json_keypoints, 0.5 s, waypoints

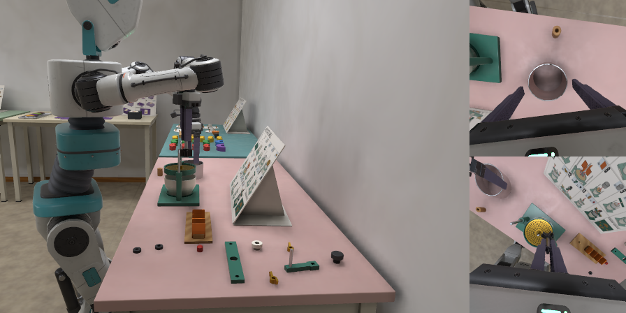R 370 -73 237, 0 -1 -100, 16 -99 1, 11. L 496 202 91, 0 0 -100, 10 99 0, 128. Base. Camera -62 -1310 474, 45 87 -23, 89 -45 4
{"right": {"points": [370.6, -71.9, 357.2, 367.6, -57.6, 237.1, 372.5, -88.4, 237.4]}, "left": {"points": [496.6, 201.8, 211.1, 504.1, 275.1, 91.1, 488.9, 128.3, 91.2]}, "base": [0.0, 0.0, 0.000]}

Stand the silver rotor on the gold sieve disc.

{"right": {"points": [358.3, -41.5, 348.4, 356.8, -31.6, 228.3, 360.0, -51.9, 228.4]}, "left": {"points": [495.4, 200.9, 211.4, 503.5, 274.3, 91.5, 488.4, 127.5, 91.4]}, "base": [-0.2, 0.0, 0.000]}
